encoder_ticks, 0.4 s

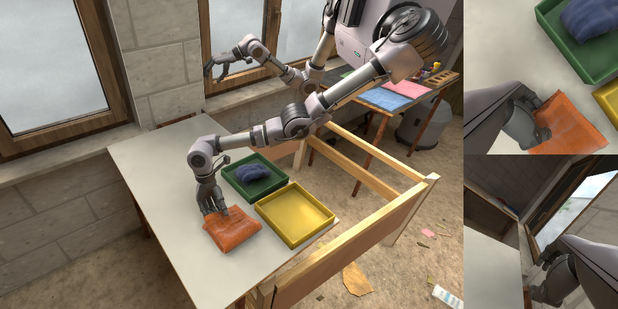R joints 3 12 126 12 -66 0, 529 -294 282, 42 1 -91, 90 13 42, 36, tips 15 21 124, 23 72 125, 5 72 125, -13 73 121, -33 73 110. L joints 39 -7 37 -17 -86 -49, 515 273 40, -44 65 -62, -33 52 79, 29, tips 15 -26 125, 22 -70 126, 5 -69 126, -13 -76 123, -33 -72 111. Torso joints 499. Base. Camera 523 845 759, -5 -78 -63, -100 7 0
2081,2185,3479,2184,1296,2049,36,15,21,124,23,72,125,5,72,125,-13,73,121,-33,73,110,2493,1968,2464,1860,1067,1489,29,15,-26,125,22,-70,126,5,-69,126,-13,-76,123,-33,-72,111,499,0,0,2048

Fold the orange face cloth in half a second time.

2082,2185,3479,2184,1296,2048,36,15,21,124,23,72,126,5,73,125,-13,73,121,-33,72,110,2489,1959,2519,1871,1031,1481,56,15,-12,124,24,-82,125,5,-83,125,-14,-81,122,-35,-82,110,499,0,0,2048
